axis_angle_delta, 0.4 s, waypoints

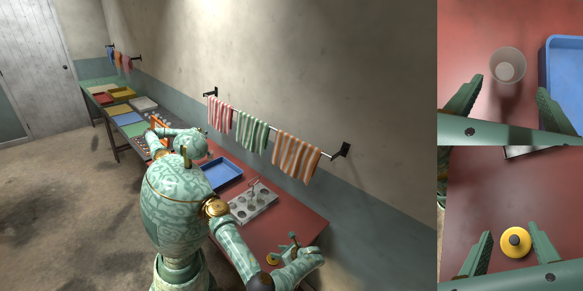R 304 -439 89, 0 71 -71, 100 0 0, 50. L 514 419 110, 48 -8 -87, -17 -98 0, 74. Base. Camera -307 -724 1084, 53 64 -55, 78 -63 2

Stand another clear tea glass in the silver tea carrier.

right position: 0.0 0.0 0.0
left position: 4.1 0.0 -3.6; rotation: 0.61 -0.79 -0.06 0.5
base: 0.0 0.0 0.0
